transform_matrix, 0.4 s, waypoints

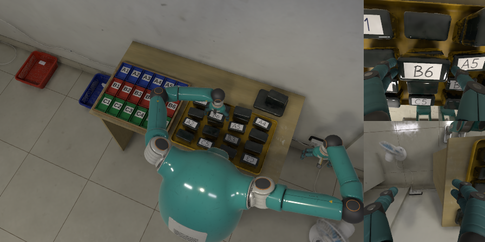R 349 -444 212, 0 -1 -100, 1 100 -1, 110, tips 0 -64 146, 12 63 146, -12 63 146. L 453 108 93, 0 -1 -100, -1 -100 1, 110, tips 0 64 146, 12 -63 146, -12 -63 146. Base. Camera -323 -130 1753, 36 22 -90, 40 -91 -6
right matrix: -1.000 0.008 0.003 0.349 0.008 1.000 -0.006 -0.444 -0.003 -0.006 -1.000 0.212; gripper: 0.110; thumb: 0.000 -0.064 0.146; index: 0.012 0.063 0.146; middle: -0.012 0.063 0.146
left matrix: 1.000 -0.006 0.002 0.453 -0.006 -1.000 -0.006 0.108 0.002 0.006 -1.000 0.093; gripper: 0.110; thumb: 0.000 0.064 0.146; index: 0.012 -0.063 0.146; middle: -0.012 -0.063 0.146
base: 0.000 0.000 0.000

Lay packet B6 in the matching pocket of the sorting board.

right matrix: -1.000 0.000 0.002 0.349 0.000 1.000 0.001 -0.445 -0.002 0.001 -1.000 0.212; gripper: 0.111; index: 0.012 0.064 0.146; middle: -0.012 0.064 0.146
left matrix: 1.000 -0.006 0.003 0.453 -0.006 -1.000 -0.006 0.108 0.003 0.006 -1.000 0.091; gripper: 0.088; thumb: 0.000 0.051 0.146; index: 0.012 -0.050 0.146; middle: -0.012 -0.050 0.146
base: -0.001 0.000 0.000
